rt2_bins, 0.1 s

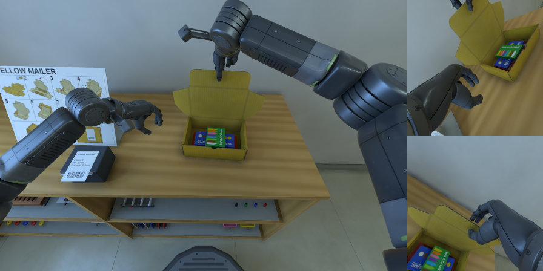R 625 -52 270, 14 -1 -99, 99 -9 14, 22, tips 15 28 124, 23 65 125, 6 66 125, -10 40 66, -22 39 59. L 505 177 138, 14 -11 -98, -80 57 -18, 30, tips 15 -25 124, 23 -70 125, 6 -70 125, -10 -40 66, -21 -39 59. Base. Head 0 47. Camera 89 1 571, 66 0 -75, 0 -100 0

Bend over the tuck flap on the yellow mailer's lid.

0 128 128 128 128 128 128 233 128 127 128 128 128 128 128 128 128 128 128 128 128 128 128 128 128 128 128 128 128 165 128 128 128 128 128 128 128 128 128 128 128 128 128 128 128 128 128 128 128 128
